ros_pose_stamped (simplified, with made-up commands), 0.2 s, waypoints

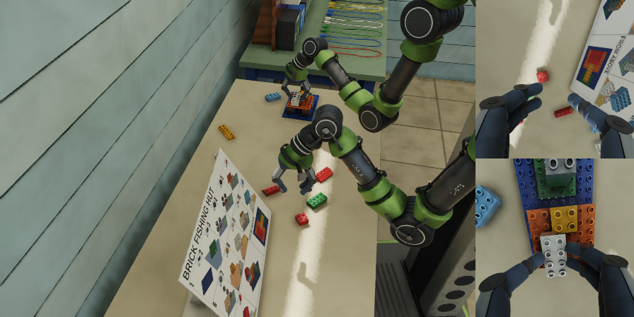R 379 -558 818, -6 2 -100, -95 30 6, 26, tips 0 -21 144, 12 21 146, -12 22 146. L 456 50 919, -1 0 -100, 100 1 -1, 35, tips 0 27 145, 12 -25 147, -12 -25 147. Base. Camera 575 803 1724, 3 -74 -67, -100 -1 -4
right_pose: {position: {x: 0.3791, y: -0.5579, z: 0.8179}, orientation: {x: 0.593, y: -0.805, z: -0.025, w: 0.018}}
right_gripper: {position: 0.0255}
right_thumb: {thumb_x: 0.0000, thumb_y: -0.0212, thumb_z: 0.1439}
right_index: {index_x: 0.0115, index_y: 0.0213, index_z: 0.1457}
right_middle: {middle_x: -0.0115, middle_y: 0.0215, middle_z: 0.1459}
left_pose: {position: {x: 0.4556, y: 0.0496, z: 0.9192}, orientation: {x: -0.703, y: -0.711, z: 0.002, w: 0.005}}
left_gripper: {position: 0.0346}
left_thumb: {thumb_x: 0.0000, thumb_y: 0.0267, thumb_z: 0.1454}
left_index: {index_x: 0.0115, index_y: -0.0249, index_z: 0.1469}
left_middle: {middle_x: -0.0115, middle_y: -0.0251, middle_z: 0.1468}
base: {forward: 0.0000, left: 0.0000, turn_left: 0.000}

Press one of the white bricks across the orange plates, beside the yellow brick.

right_pose: {position: {x: 0.3784, y: -0.5575, z: 0.8076}, orientation: {x: 0.593, y: -0.804, z: -0.026, w: 0.018}}
right_gripper: {position: 0.0106}
right_thumb: {thumb_x: 0.0000, thumb_y: -0.0020, thumb_z: 0.1368}
right_index: {index_x: 0.0115, index_y: 0.0036, index_z: 0.1390}
right_middle: {middle_x: -0.0115, middle_y: 0.0039, middle_z: 0.1400}
left_pose: {position: {x: 0.4554, y: 0.0497, z: 0.9193}, orientation: {x: -0.703, y: -0.711, z: 0.002, w: 0.005}}
left_thumb: {thumb_x: 0.0000, thumb_y: 0.0273, thumb_z: 0.1453}
left_index: {index_x: 0.0115, index_y: -0.0257, index_z: 0.1469}
left_middle: {middle_x: -0.0115, middle_y: -0.0252, middle_z: 0.1468}
